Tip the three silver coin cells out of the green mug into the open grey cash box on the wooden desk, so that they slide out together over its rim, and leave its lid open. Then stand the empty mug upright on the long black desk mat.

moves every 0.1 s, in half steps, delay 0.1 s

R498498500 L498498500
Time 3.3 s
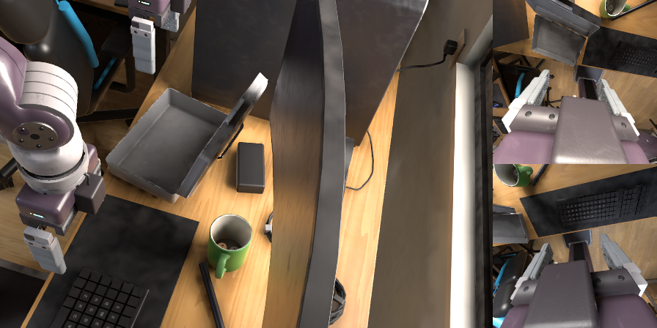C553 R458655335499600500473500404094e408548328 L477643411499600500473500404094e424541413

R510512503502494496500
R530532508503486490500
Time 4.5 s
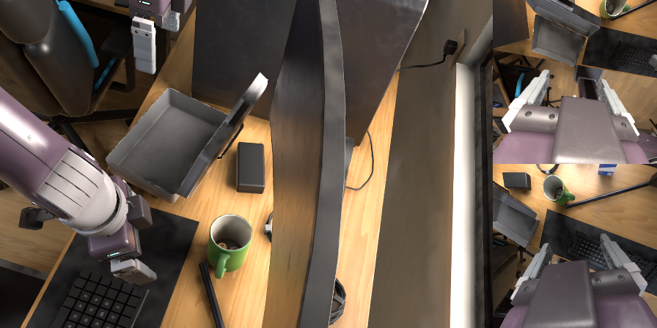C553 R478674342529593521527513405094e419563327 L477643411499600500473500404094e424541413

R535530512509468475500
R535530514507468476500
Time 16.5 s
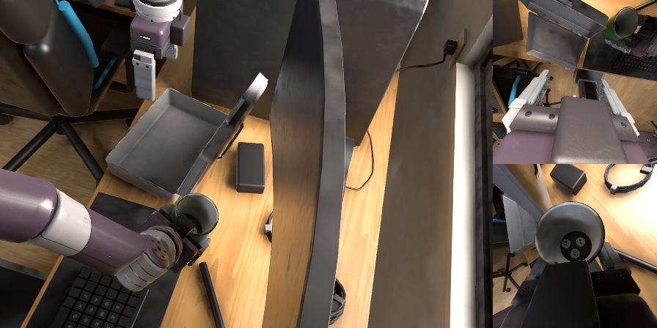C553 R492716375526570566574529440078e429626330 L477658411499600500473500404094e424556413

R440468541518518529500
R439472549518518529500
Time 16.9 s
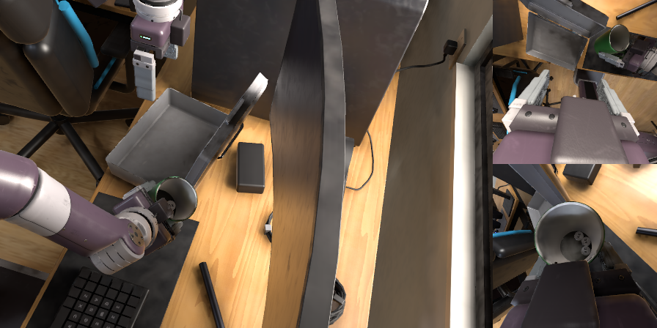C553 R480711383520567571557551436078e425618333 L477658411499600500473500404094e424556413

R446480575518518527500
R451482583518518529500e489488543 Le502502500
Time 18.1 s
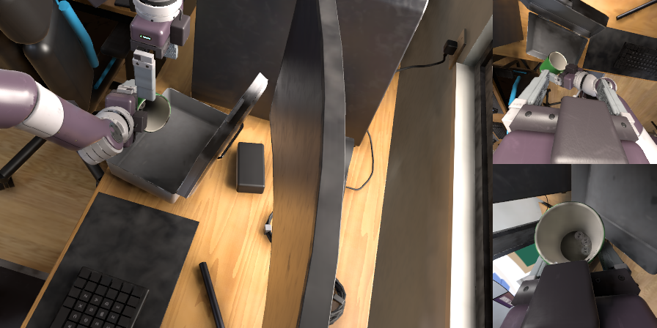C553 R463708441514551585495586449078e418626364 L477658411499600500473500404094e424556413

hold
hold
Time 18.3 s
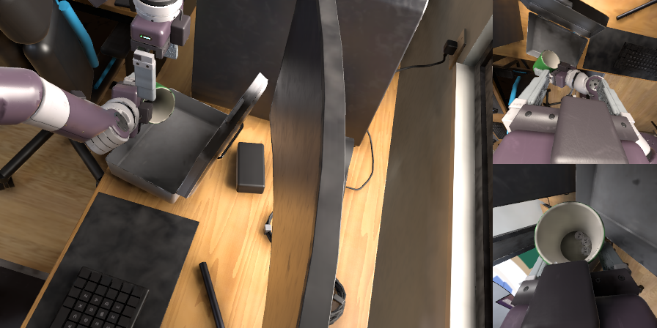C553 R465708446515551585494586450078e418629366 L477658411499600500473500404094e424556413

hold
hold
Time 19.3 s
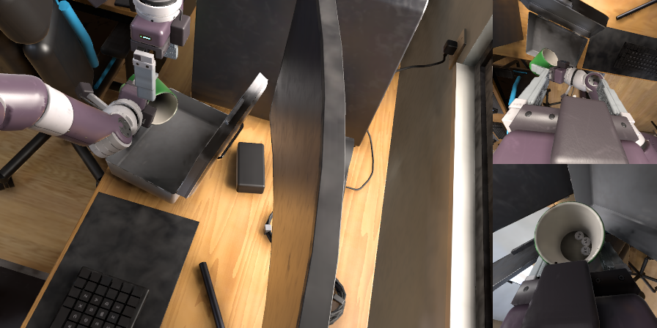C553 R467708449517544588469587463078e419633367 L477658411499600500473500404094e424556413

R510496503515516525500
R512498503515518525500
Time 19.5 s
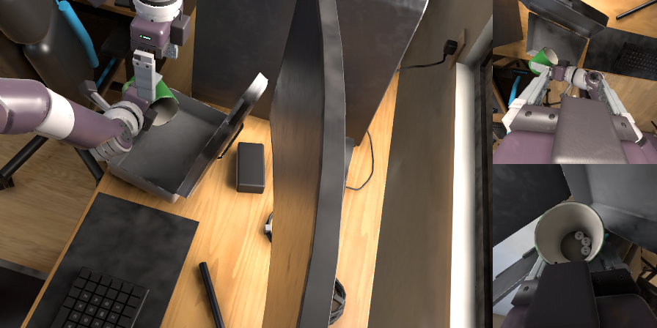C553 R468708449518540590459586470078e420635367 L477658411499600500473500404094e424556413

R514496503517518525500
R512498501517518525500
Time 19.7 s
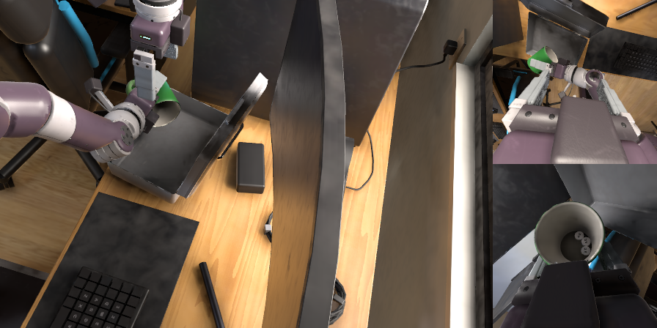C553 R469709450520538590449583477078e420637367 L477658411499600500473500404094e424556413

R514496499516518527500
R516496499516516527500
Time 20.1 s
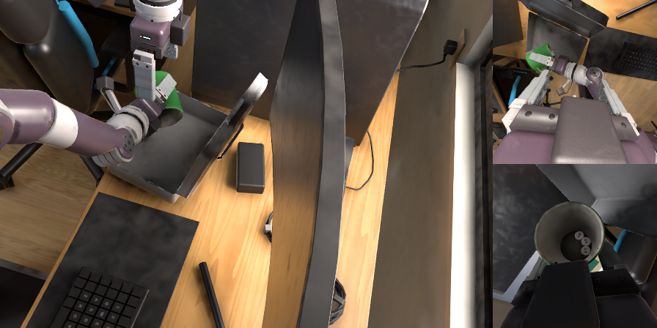C553 R473709450525532592431572494078e421641367 L477658411499600500473500404094e424556413

R516498495517518525500
R518496495517516525500
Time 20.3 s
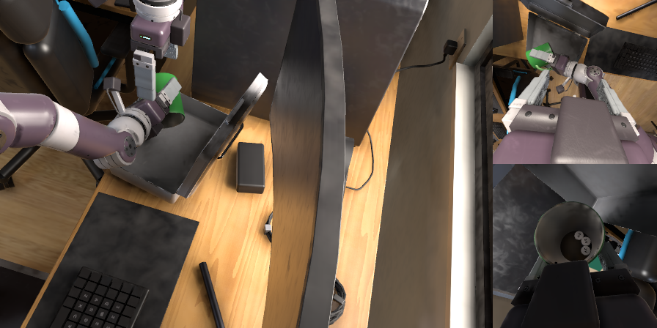C553 R475709450528529591424565502078e421642367 L477658411499600500473500404094e424556413

R518498493517516525500
R518498493514518527500
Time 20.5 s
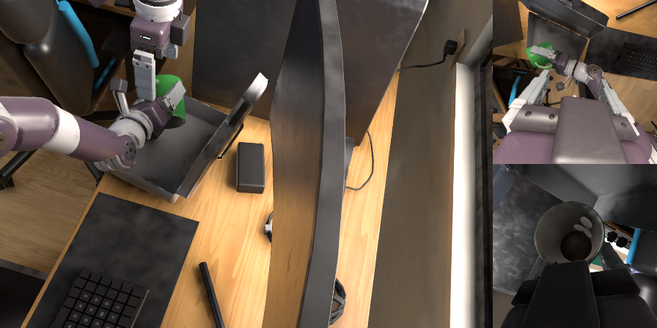C553 R477709450531527591419557511078e421644367 L477658411499600500473500404094e424556413

R519498491514518527500
R519498491517518525500
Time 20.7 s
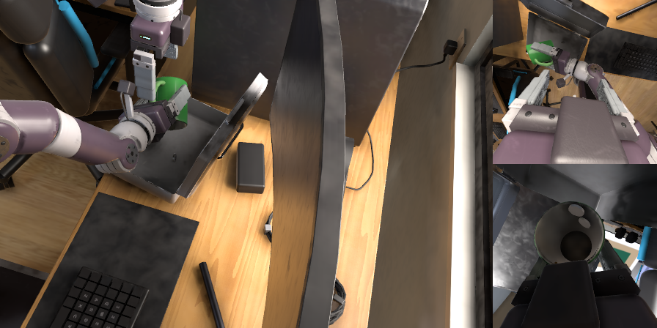C553 R479709449534525591414548519078e421645367 L477658411499600500473500404094e424556413

R519498489517516525500
R517498491515516523500
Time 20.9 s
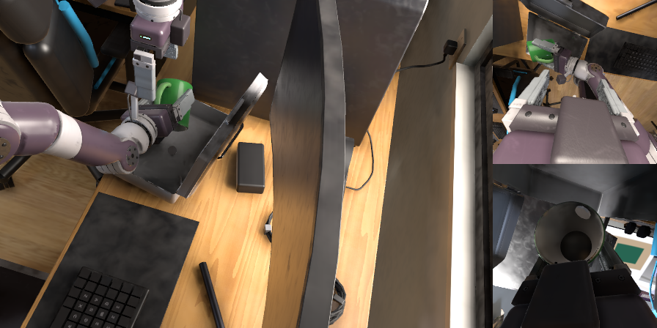C553 R482709448538524590412538527078e421646366 L477658411499600500473500404094e424556413

R515496491511514519500
R506496494507508510500
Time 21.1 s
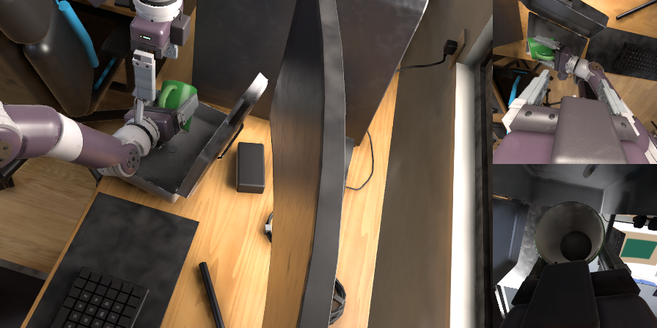C553 R484710447541522588410528534078e422647366 L477658411499600500473500404094e424556413

hold
R498496498500500500500
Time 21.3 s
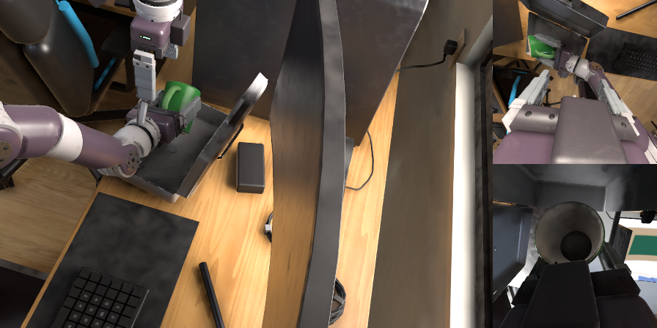C553 R485710447543522588410523538078e422647366 L477658411499600500473500404094e424556413

hold
hold
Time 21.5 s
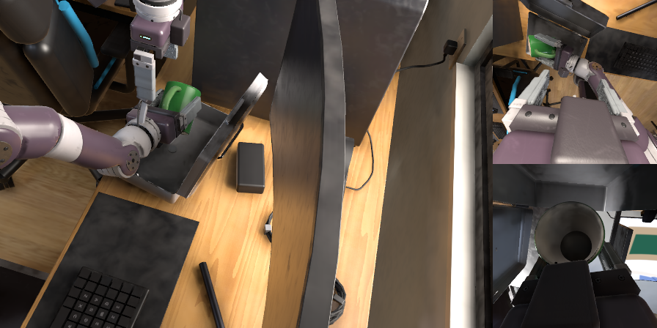C553 R485710447543522588410523538078e422647366 L477658411499600500473500404094e424556413

hold
hold
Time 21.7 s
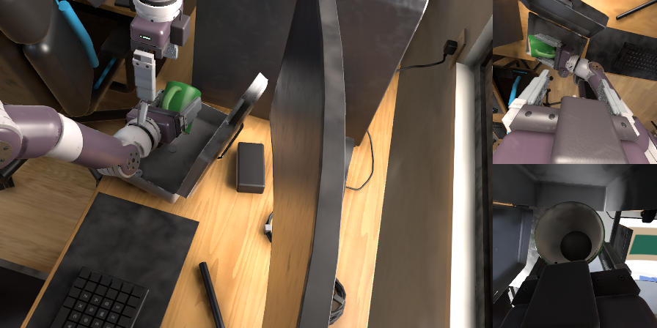C553 R485710447543522588410523538078e422647366 L477658411499600500473500404094e424556413

R496496500
R494496500
hold
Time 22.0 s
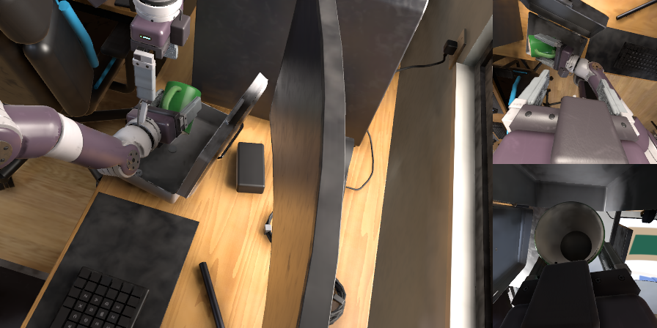C553 R485710447543522588410523538078e422647366 L477658411499600500473500404094e424556413

hold
hold
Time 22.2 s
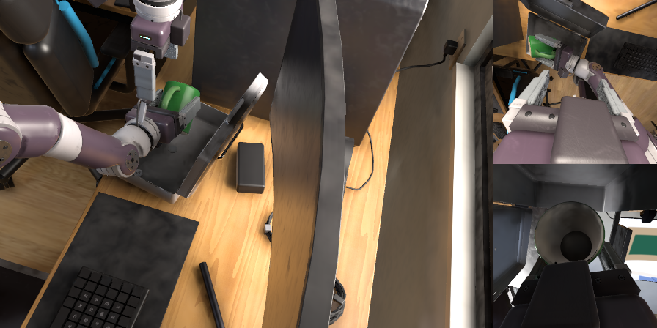C553 R485710447543522588410523538078e421647366 L477658411499600500473500404094e424556413

R492480492490496495500
R487466485480492493500
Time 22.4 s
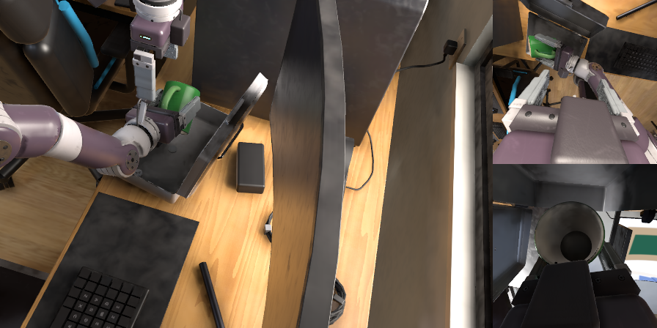C553 R484710447543523588410523538078e422647366 L477658411499600500473500404094e424556413

R483466483473490488500
R481478481467488486500
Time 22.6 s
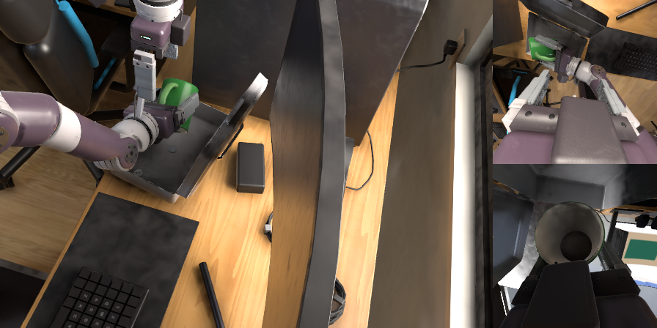C553 R483706445541529587410529533078e422640366 L477658411499600500473500404094e424556413

R481484479465486486500
R481486477467486486500
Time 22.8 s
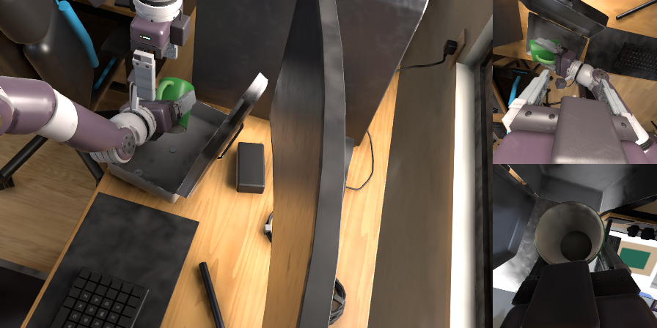C553 R481704443539537584411538524078e422632366 L477658411499600500473500404094e424556413

R480488473467488486500
R478490471465488486500
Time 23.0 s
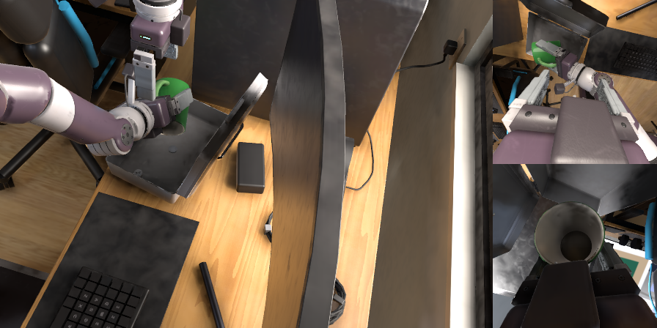C553 R480703440537545581412545515078e422626366 L477658411499600500473500404094e424557413

R480490469465486486500
R480492467465486488500
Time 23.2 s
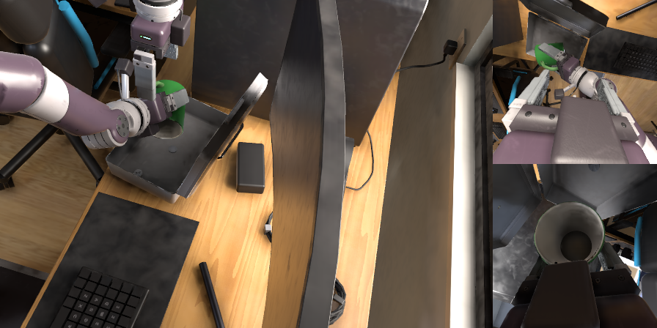C553 R478702437536554576414550505078e421620365 L477658411499600500473500404094e424557413

R480492463465488488500
R480494461465488486500
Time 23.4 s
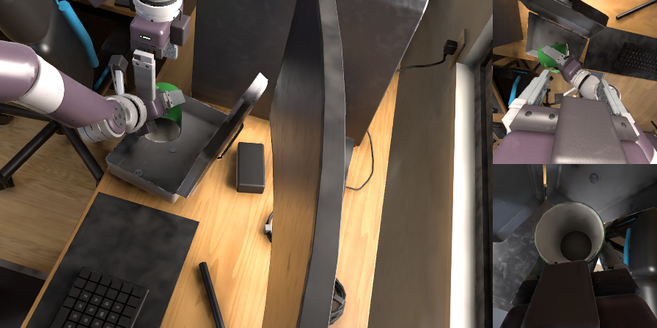C553 R476702434535561571416554494078e420615365 L477658411499600500473500404094e424557413

R480496459465486486500
R480498457465486486500
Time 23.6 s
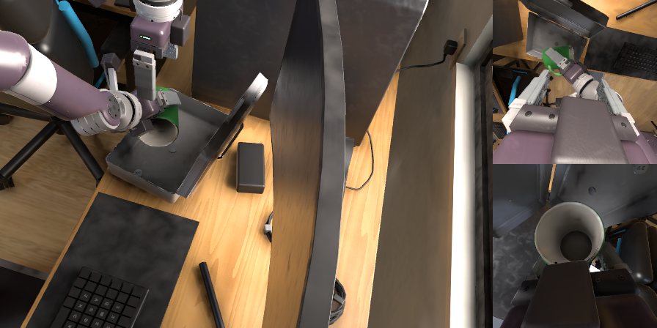C553 R474701430535568564420557484078e418610364 L477658411499600500473500404094e424557413

R483498455465488486500
R485500453467488486500
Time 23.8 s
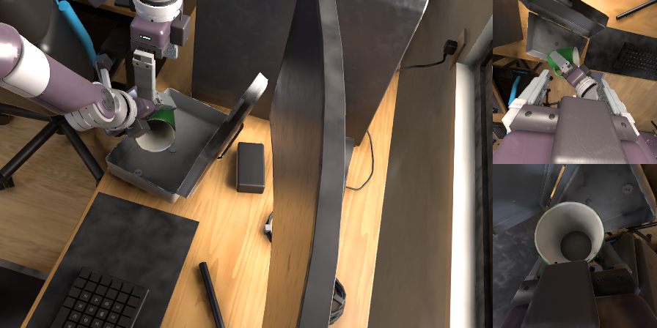C553 R473701425536574557424558472078e417606364 L477658411499600500473500404094e424557413

R485502453465488486500
R487502453465488486500
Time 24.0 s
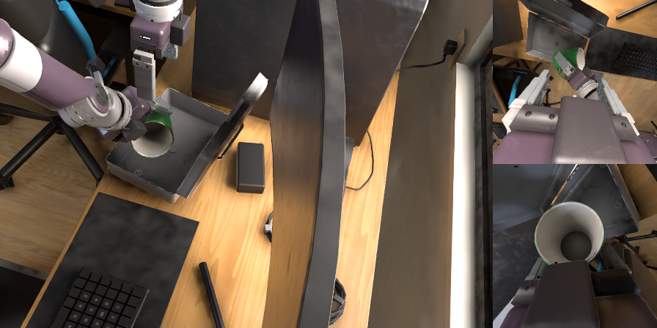C553 R472702420537578550428558462078e415603363 L477658411499600500473500404094e424557413

R489504451465488486500
R489506449465488486500
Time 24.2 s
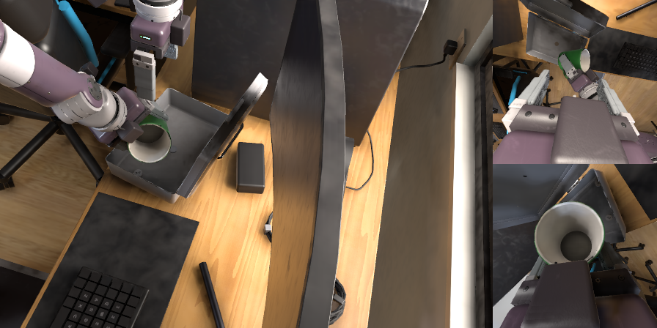C553 R471702416539582541433556452078e413601363 L477658411499600500473500404094e424557413

R491506449465488486500
R493506450465488488500
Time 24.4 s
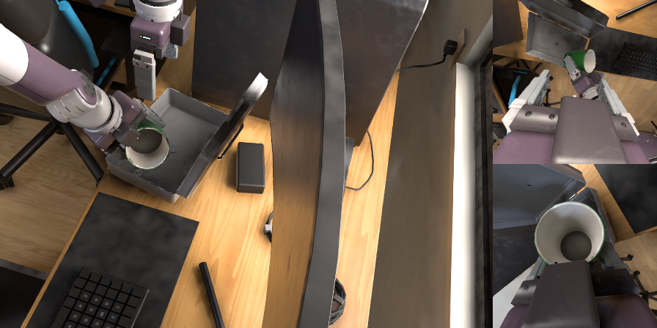C553 R470703410542585533438553442078e412600363 L477658411499600500473500404094e424557413

R495510450465486488500
R497510452465486486500
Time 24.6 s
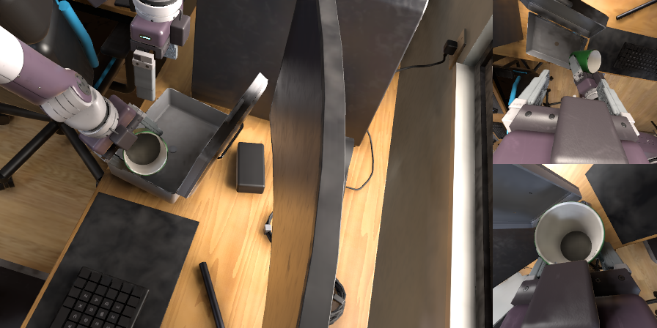C553 R470704405544586524443548433078e411600363 L477658411499600500473500404094e424557413

R497512452465488484500
R499512452465488486500
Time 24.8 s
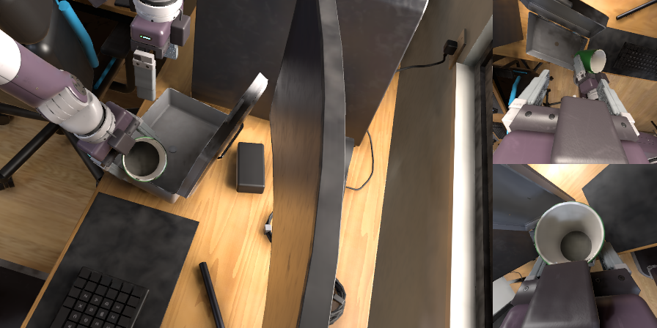C553 R470705400548586516450542424078e410600363 L477658411499600500473500404094e424557413

R499514452465488486500e490522501 Le500498500
R501514454465488486500
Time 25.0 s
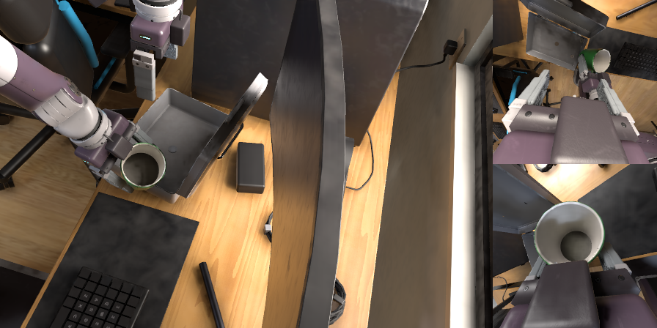C553 R470707395551586507455534417078e409601363 L477658411499600500473500404094e424557413

R503518456467488486500
R505520456465488486500
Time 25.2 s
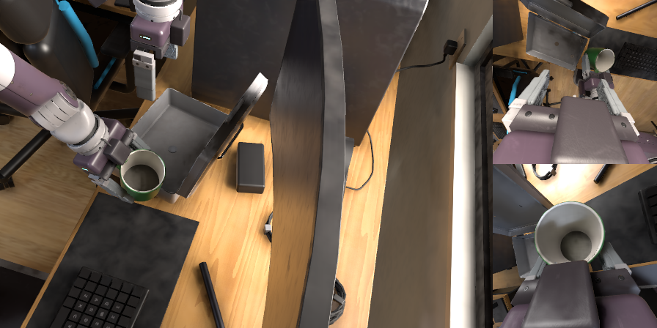C553 R470709391555583499461525412078e408604363 L477658411499600500473500404094e424556413

R505522456465488484500
R506528458467488484500
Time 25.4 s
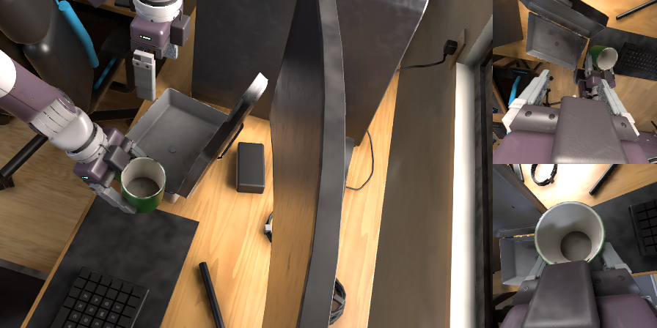C553 R471711386560580492466516407078e408607364 L477658411499600500473500404094e424556413

R509546454473490488500
R509564450477492491500
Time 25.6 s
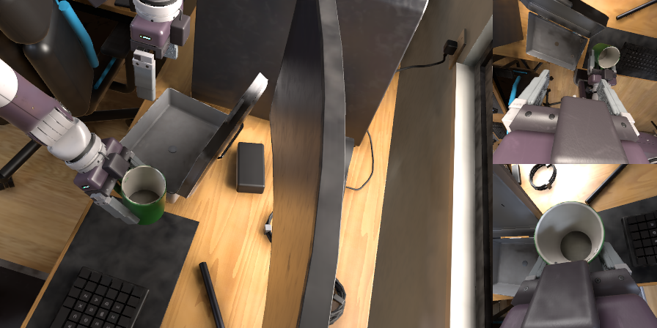C553 R472715382564575486470507405078e408611365 L477658411499600500473500404094e424556413

R508568462
R503558478
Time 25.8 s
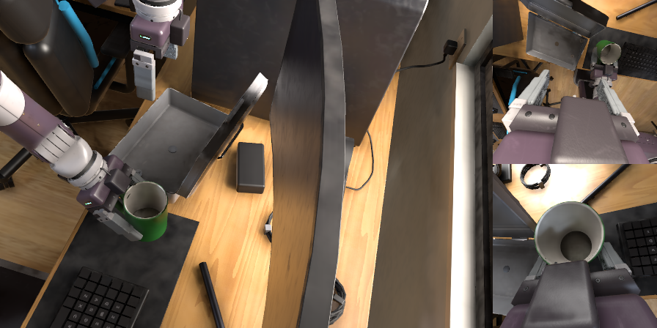C553 R474723377566572482473500404078e409618365 L477658411499600500473500404094e424556413

R499532490
R494510496
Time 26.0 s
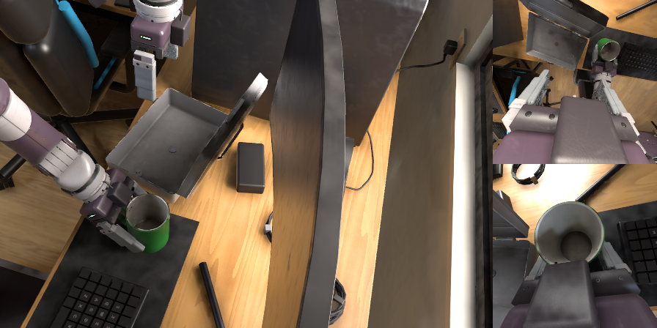C553 R475728376567572481473500404078e411625365 L477658411499600500473500404094e424556413

hold
hold
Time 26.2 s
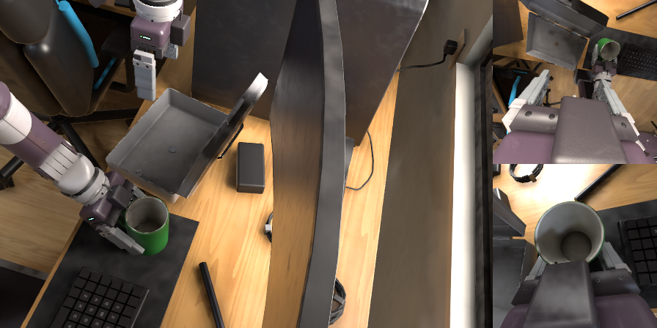C553 R474729376567572482473500404078e411626364 L477658411499600500473500404094e424556413

hold
R500502500
R498506500
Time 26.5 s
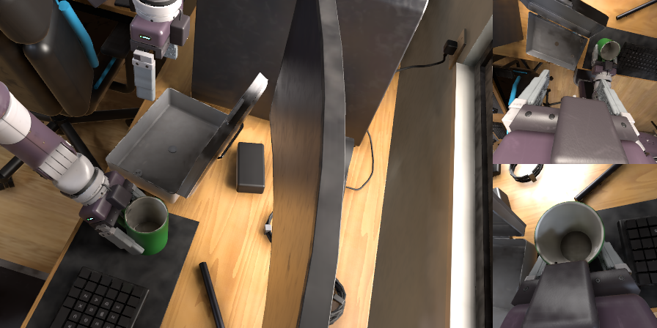C553 R474729376567572482473500404078e411626364 L477658411499600500473500404094e424556413

R498508500
R496508498
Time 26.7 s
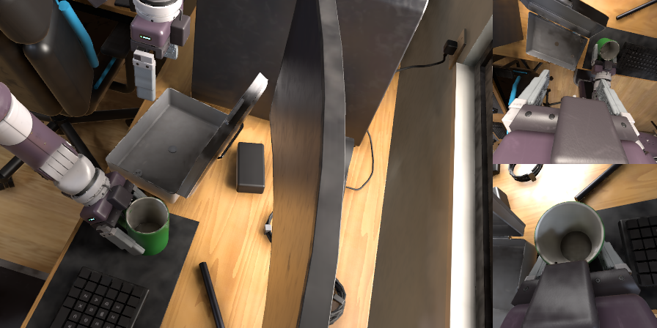C553 R474730376567572482473500404078e411627365 L477658411499600500473500404094e424556413

R498508498
R498496500
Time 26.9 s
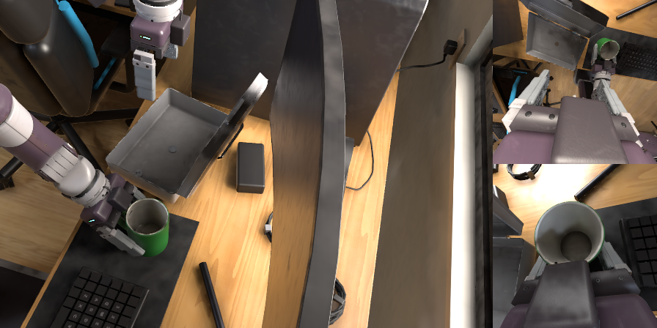C553 R474731376567572481473500404078e411628365 L477658411499600500473500404094e424556413

hold
R498496498
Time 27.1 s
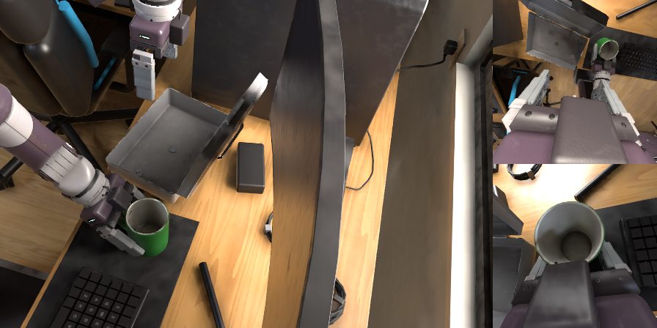C553 R474731376567572481473500404078e411628365 L477658411499600500473500404094e424556413

hold
hold
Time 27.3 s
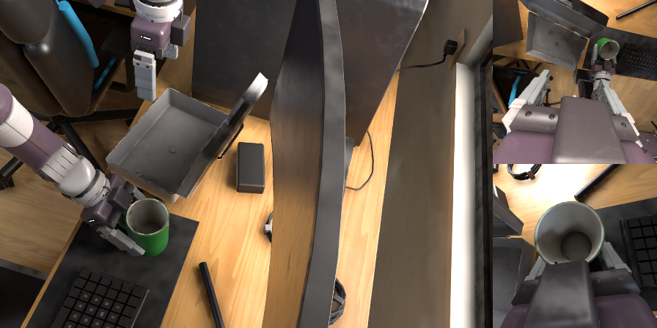C553 R474731376567572482473500404078e411628365 L477658411499600500473500404094e424556413

hold
R498498500498500500516
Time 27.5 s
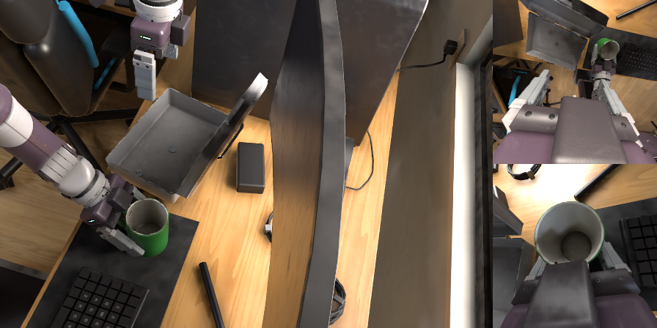C553 R474731376567572482473500404078e411628365 L477658411499600500473500404094e424556413

hold
hold
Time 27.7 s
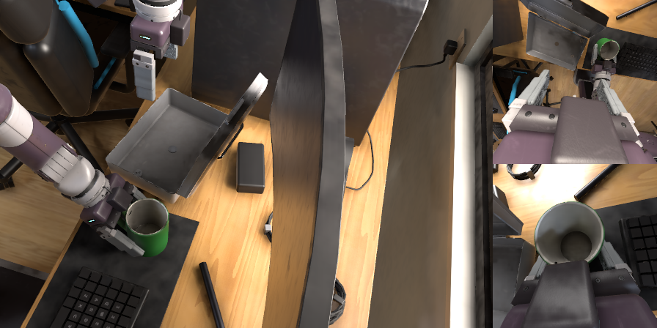C553 R474731376567572481473500404092e411628365 L477658411499600500473500404094e424556413

hold
R496496498
R482482503
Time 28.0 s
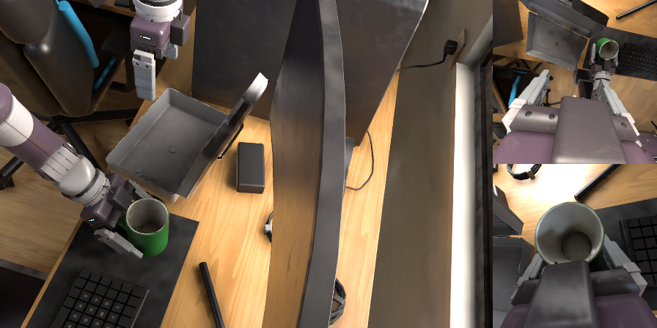C553 R474731376567572481473499404094e411628365 L477658411499600500473500404094e424556413

R465464508
R449444513
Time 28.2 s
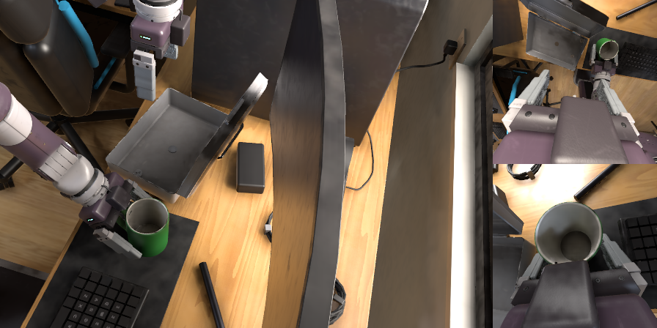C553 R473730376567572481473500404094e410626365 L477658411499600500473500404094e424556413

R441430515
R445420513500500500500
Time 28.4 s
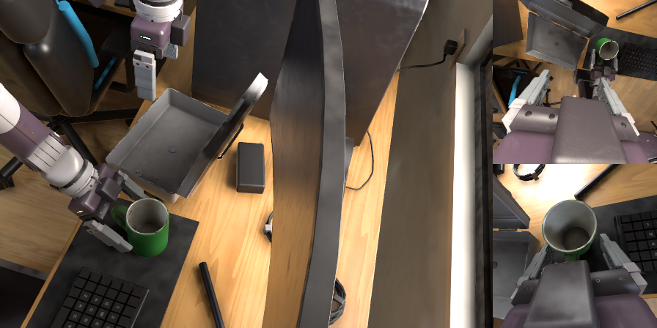C553 R468724377567572481474500404094e407620366 L477658411499600500473500404094e424556413

R459414510
R486420501
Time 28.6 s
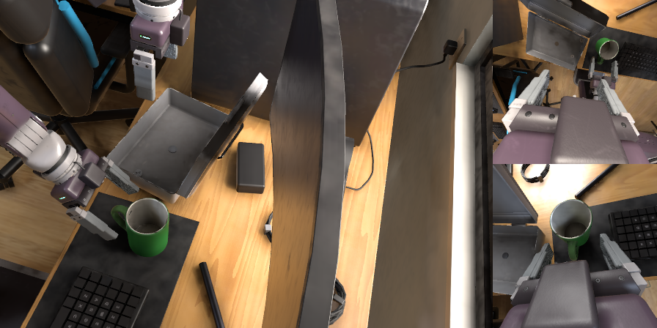C553 R462716379567572482474500403094e402612367 L477658411499600500473500404094e424556413

R506432496
R510460495
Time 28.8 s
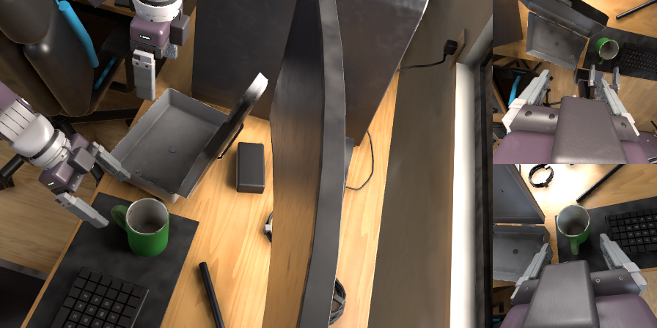C553 R460707380567572482474500403094e400604365 L477658411499600500473500404094e424556413

hold
hold
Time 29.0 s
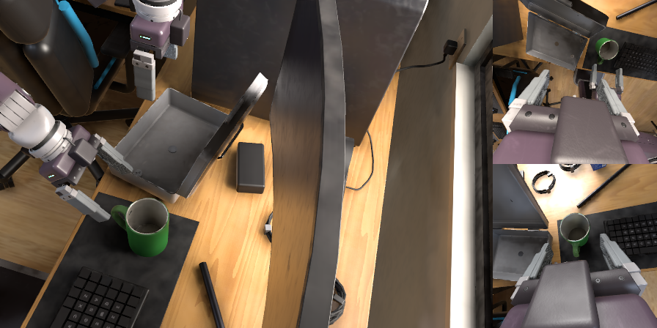C553 R461702379567572482474500403094e400600364 L477658411499600500473500404094e424556413

hold
hold
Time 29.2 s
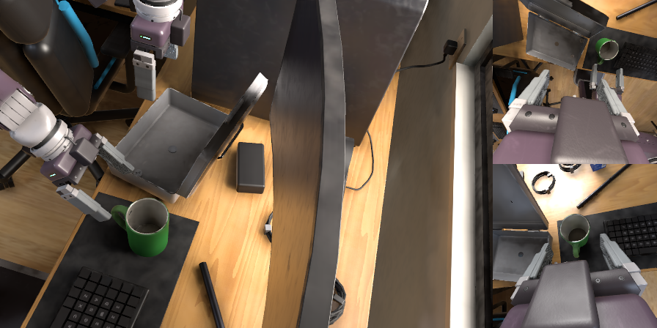C553 R462702379567572482474500404094e400600364 L477658411499600500473500404094e424556413

hold
R498498498
